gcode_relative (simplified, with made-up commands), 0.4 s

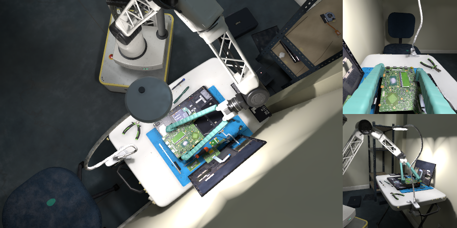R 717 396 71, 55 -69 -48, -80 -60 -5, 124. Camera 760 383 1074, -17 -3 -98, -12 99 -1

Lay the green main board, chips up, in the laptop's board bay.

G91 G1 X-3.1 Y4.3 Z-17.9 A0.1 B0.0 C-0.7 S116.0
